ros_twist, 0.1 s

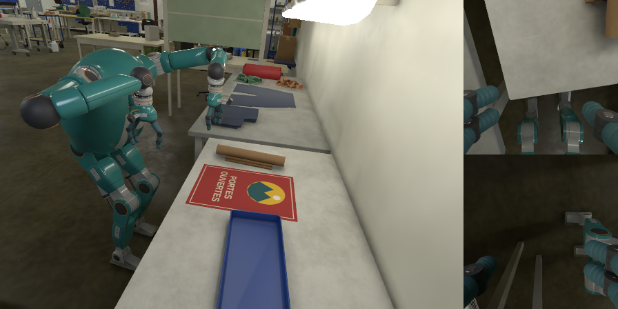R 360 -269 107, 0 -1 -100, -100 -5 0, 79, tips 0 -49 146, 12 48 146, -12 48 146. L 499 46 99, 0 0 -100, -4 -100 0, 76, tips 0 47 146, 12 -46 147, -12 -46 147. Base. Camera 903 -1013 554, -24 85 -47, 95 32 8

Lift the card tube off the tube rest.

right_twist: {linear: {x: 0.000, y: 0.000, z: 0.000}, angular: {x: 0.00, y: 0.00, z: 0.00}}
right_gripper: {position: 0.080}
right_thumb: {thumb_x: 0.000, thumb_y: 0.000, thumb_z: 0.000}
right_index: {index_x: 0.000, index_y: 0.000, index_z: 0.000}
right_middle: {middle_x: 0.000, middle_y: 0.000, middle_z: 0.000}
left_twist: {linear: {x: 0.000, y: 0.000, z: 0.000}, angular: {x: 0.00, y: 0.00, z: 0.00}}
left_gripper: {position: 0.076}
left_thumb: {thumb_x: 0.000, thumb_y: 0.000, thumb_z: 0.000}
left_index: {index_x: 0.000, index_y: 0.000, index_z: 0.000}
left_middle: {middle_x: 0.000, middle_y: 0.000, middle_z: 0.000}
cmd_vel: {linear: {x: 0.160, y: -0.129}, angular: {z: 0.10}}
